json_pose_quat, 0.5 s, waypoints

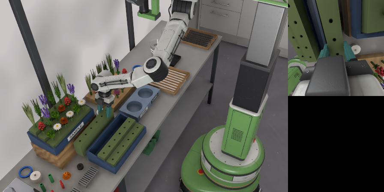R 589 438 885, -1 23 -97, 100 2 0, 48. Base. Camera -285 1319 2192, 40 -59 -70, -85 -52 -5
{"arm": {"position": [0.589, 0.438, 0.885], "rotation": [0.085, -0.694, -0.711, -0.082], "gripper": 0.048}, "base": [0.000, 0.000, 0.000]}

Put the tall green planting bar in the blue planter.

{"arm": {"position": [0.589, 0.438, 0.962], "rotation": [0.088, -0.693, -0.710, -0.083], "gripper": 0.042}}
